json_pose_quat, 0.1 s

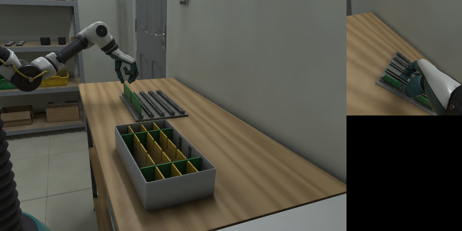R 615 -209 90, 0 0 -100, 90 -43 0, 14, tips 15 32 124, 24 61 125, 6 61 125, -10 40 66, -21 39 60. Base. Camera -80 -1157 375, 68 65 -35, 70 -72 2
{"arm": {"position": [0.615, -0.209, 0.090], "rotation": [0.001, -0.844, -0.536, 0.000], "gripper": 0.014, "thumb": [0.015, 0.032, 0.124], "index": [0.024, 0.061, 0.125], "middle": [0.006, 0.061, 0.125], "ring": [-0.010, 0.040, 0.066], "little": [-0.021, 0.039, 0.060]}, "base": [0.000, 0.000, 0.000]}

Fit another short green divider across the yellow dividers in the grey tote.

{"arm": {"position": [0.615, -0.211, 0.078], "rotation": [-0.001, -0.843, -0.538, 0.001], "middle": [0.006, 0.062, 0.125], "ring": [-0.010, 0.041, 0.066], "little": [-0.021, 0.039, 0.059]}}
